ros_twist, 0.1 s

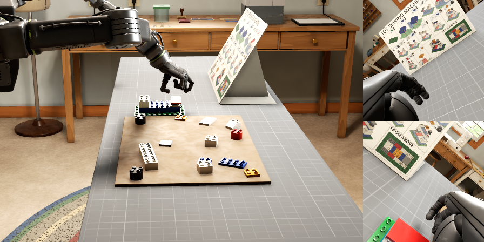R 606 10 62, 3 7 -100, 96 -28 1, 28, tips 12 11 91, 13 67 92, 6 37 58, -8 34 51, -18 34 46. L 483 340 202, 0 0 -100, -100 1 0, 44, tips 13 -11 104, 20 -67 105, 5 -67 105, -9 -34 55, -18 -32 50. Base. Camera 75 -1644 565, 30 90 -32, 95 -31 0

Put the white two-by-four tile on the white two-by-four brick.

right_twist: {linear: {x: 0.077, y: -0.222, z: 0.028}, angular: {x: -0.12, y: -0.06, z: -0.77}}
right_gripper: {position: 0.030}
right_thumb: {thumb_x: 0.000, thumb_y: 0.000, thumb_z: 0.000}
right_index: {index_x: 0.000, index_y: 0.000, index_z: 0.000}
right_middle: {middle_x: 0.000, middle_y: 0.000, middle_z: 0.000}
right_ring: {ring_x: 0.000, ring_y: 0.000, ring_z: 0.000}
right_little: {little_x: 0.000, little_y: 0.000, little_z: 0.000}
left_twist: {linear: {x: 0.000, y: 0.000, z: 0.000}, angular: {x: 0.00, y: 0.00, z: 0.00}}
left_gripper: {position: 0.044}
left_thumb: {thumb_x: 0.000, thumb_y: 0.000, thumb_z: 0.000}
left_index: {index_x: 0.000, index_y: 0.000, index_z: 0.000}
left_middle: {middle_x: 0.000, middle_y: 0.000, middle_z: 0.000}
left_ring: {ring_x: 0.000, ring_y: 0.000, ring_z: 0.000}
left_little: {little_x: 0.000, little_y: 0.000, little_z: 0.000}
cmd_vel: {linear: {x: 0.000, y: 0.000}, angular: {z: 0.00}}
